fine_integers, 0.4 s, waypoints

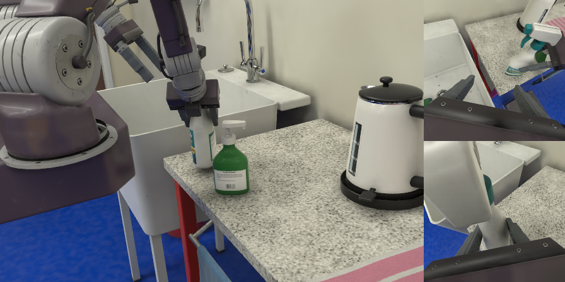R 412 201 125, 34 59 -74, 87 -50 0, 55. L 360 368 225, 47 -35 -81, -62 -79 -2, 94. Camera 31 -773 488, 36 86 -37, 91 -41 -8
41162,20055,12482,-22767,-13158,-8866,5533,35992,36834,22550,26669,-9310,8762,9385

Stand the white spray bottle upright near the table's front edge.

41161,20016,11842,-22735,-13145,-8921,4540,35933,36833,22565,26665,-9307,8771,9385
